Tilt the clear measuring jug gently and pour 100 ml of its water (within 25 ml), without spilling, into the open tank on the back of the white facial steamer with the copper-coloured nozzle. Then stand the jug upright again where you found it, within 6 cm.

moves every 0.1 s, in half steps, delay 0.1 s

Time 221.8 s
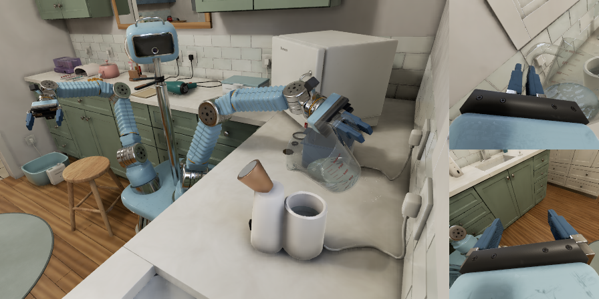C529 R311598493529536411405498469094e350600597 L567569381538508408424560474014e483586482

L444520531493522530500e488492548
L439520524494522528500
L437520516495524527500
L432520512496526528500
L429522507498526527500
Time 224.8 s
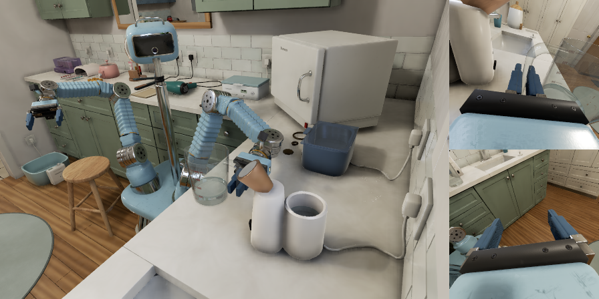C529 R310598493529536411405498469094e350600597 L495606384447510416415496552027e484587501

hold
L502498503
L507496512
L518492529
L530488547
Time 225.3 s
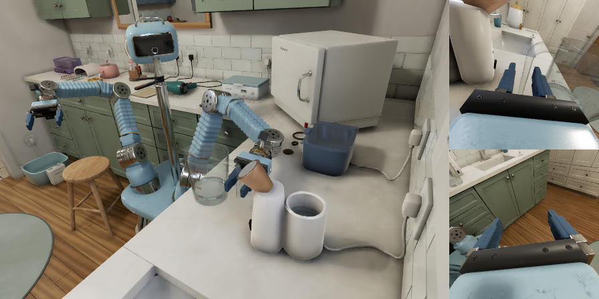C529 R310598493529536411405498469094e350600597 L496606386447510416415495552036e484587502

L537482559
L540478564
L540474564500502500540e492502524
L541472562500502500540
L535474551500500500540
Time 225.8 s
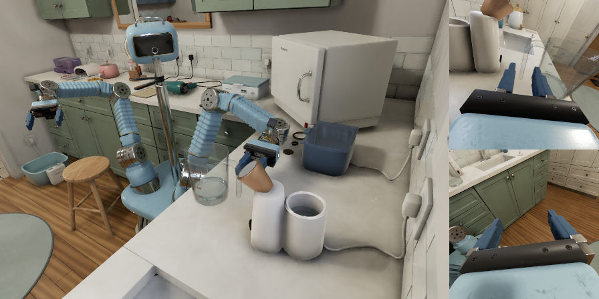C529 R310598493529536411405498469094e350600597 L506601401447510416415496553049e483588509

L523480537500500500538
L513488520
L505494508
hold
hold
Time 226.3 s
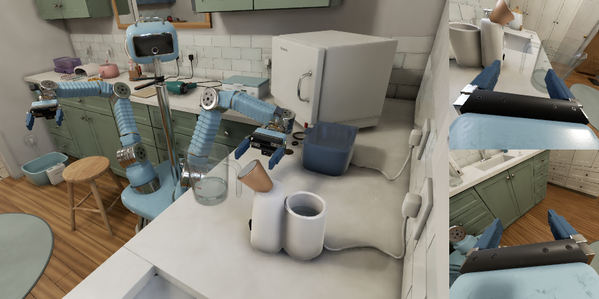C529 R310598493529536411405498469094e350600597 L510598408447510416415496553094e482588511

hold
hold
hold
L501498497
L502498496
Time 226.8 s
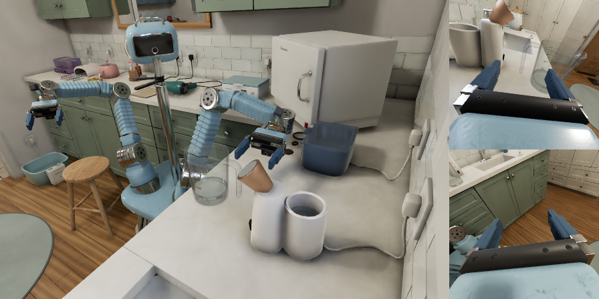C529 R310598493529536411405498469094e350600597 L510598408447510416415496553094e482588511

hold
hold
hold
hold
hold
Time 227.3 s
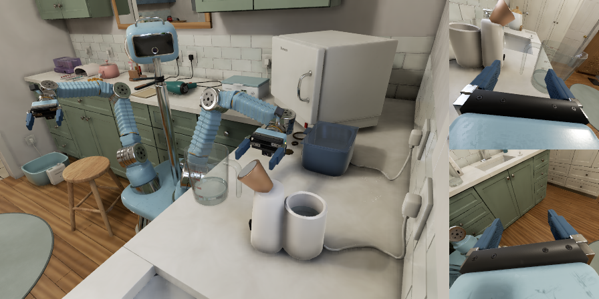C529 R310598493529536411405498469094e350600597 L510598407447510416415496553094e483588511

hold
hold
hold
hold
hold
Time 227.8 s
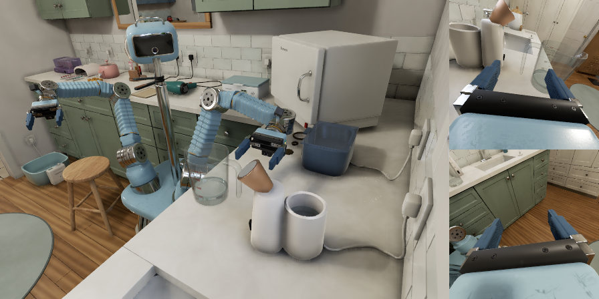C529 R310598493529536411405498469094e350600597 L510598407447510416415496553094e483588511

hold
hold
hold
hold
hold
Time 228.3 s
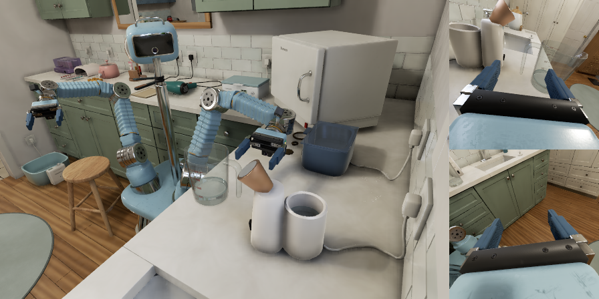C529 R310598493529536411405498469094e350600597 L510598407447510416415496553094e483588511

done
